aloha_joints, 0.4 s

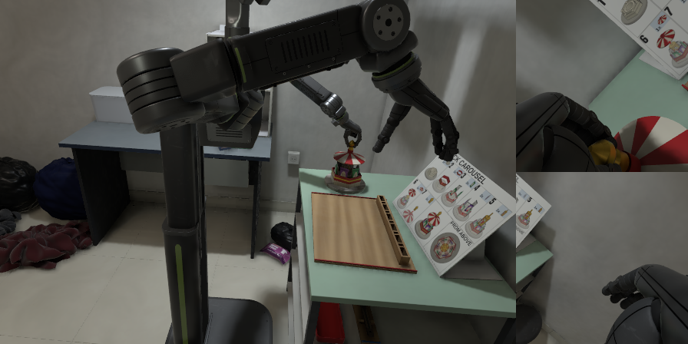R joints 53 113 -28 118 -75 70 -163, 371 -431 521, 0 0 -100, 100 0 0, 81, tips 13 -10 103, 18 89 104, 3 90 105, -11 90 102, -24 88 86. L joints 83 78 -112 104 38 -34 57, 510 406 192, 8 9 -99, -100 1 -8, 10, tips 12 -26 104, 20 -49 105, 5 -48 106, -8 -36 47, -18 -35 43. Torso joints 861. Base. Camera 139 -934 720, -1 89 -45, 100 4 5
[1.452, 1.357, -1.958, 1.820, 0.657, -0.585, 0.999, 0.12, 0.012, -0.026, 0.104, 0.020, -0.049, 0.105, 0.005, -0.048, 0.106, -0.008, -0.036, 0.047, -0.018, -0.035, 0.043, 0.922, 1.976, -0.493, 2.068, -1.302, 1.227, -2.846, 1.00, 0.013, -0.010, 0.103, 0.018, 0.089, 0.104, 0.003, 0.090, 0.105, -0.011, 0.090, 0.102, -0.024, 0.088, 0.086, 0.861, 0.000, 0.000, 0.000]

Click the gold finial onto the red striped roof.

[1.459, 1.363, -1.954, 1.827, 0.670, -0.591, 0.987, 0.00, 0.014, -0.040, 0.100, 0.019, -0.043, 0.102, 0.005, -0.040, 0.102, -0.008, -0.036, 0.047, -0.018, -0.035, 0.043, 0.925, 1.979, -0.497, 2.069, -1.301, 1.225, -2.847, 1.00, 0.013, -0.010, 0.103, 0.018, 0.089, 0.104, 0.003, 0.090, 0.105, -0.011, 0.090, 0.102, -0.024, 0.088, 0.086, 0.862, 0.000, 0.000, 0.000]
